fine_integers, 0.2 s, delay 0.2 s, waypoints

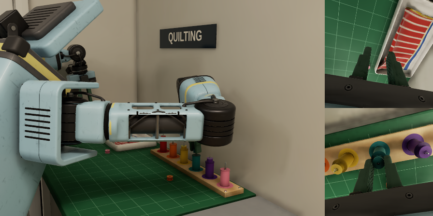R 525 -405 90, 11 -8 -99, -60 -80 0, 20. L 672 149 196, 15 -9 -98, 83 -54 17, 28. Base. Camera -527 -767 418, 90 41 -17, 42 -91 0
52517,-40519,9020,29344,-9687,2012,1967,67220,14934,19600,26248,14286,1308,2772,0,0,0

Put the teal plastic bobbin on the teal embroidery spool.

52521,-40512,8213,29366,-9781,2009,1507,67191,14952,19614,26293,14303,1233,2772,6,0,-5
